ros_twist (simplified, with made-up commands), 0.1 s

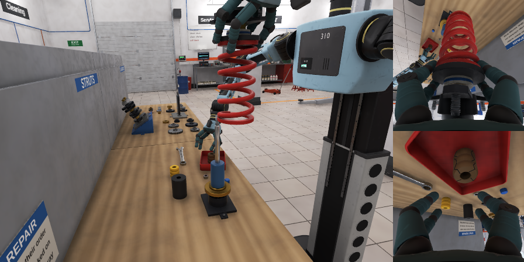R 444 -271 852, 46 41 -79, -66 75 0, 69, tips 19 -43 131, 19 42 131, -19 41 131, -19 -42 131. L 499 218 1292, 25 -47 -85, 88 48 -1, 66, tips 20 38 130, 19 -44 131, -19 -43 131, -19 43 131. Base. Camera 696 687 1264, -20 -93 -31, -97 22 -3

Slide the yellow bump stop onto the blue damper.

right_twist: {linear: {x: 0.208, y: 0.059, z: 0.032}, angular: {x: 0.00, y: 0.00, z: 0.00}}
right_gripper: {position: 0.070}
right_thumb: {thumb_x: 0.000, thumb_y: 0.000, thumb_z: 0.000}
right_index: {index_x: 0.000, index_y: 0.000, index_z: 0.000}
right_middle: {middle_x: 0.000, middle_y: 0.000, middle_z: 0.000}
right_ring: {ring_x: 0.000, ring_y: 0.000, ring_z: 0.000}
left_twist: {linear: {x: 0.003, y: 0.001, z: -0.002}, angular: {x: 0.00, y: 0.00, z: 0.00}}
left_gripper: {position: 0.051}
left_thumb: {thumb_x: 0.000, thumb_y: 0.000, thumb_z: 0.000}
left_index: {index_x: 0.000, index_y: 0.000, index_z: 0.000}
left_middle: {middle_x: 0.000, middle_y: 0.000, middle_z: 0.000}
left_ring: {ring_x: 0.000, ring_y: 0.000, ring_z: 0.000}
cmd_vel: {linear: {x: 0.000, y: 0.000}, angular: {z: 0.00}}
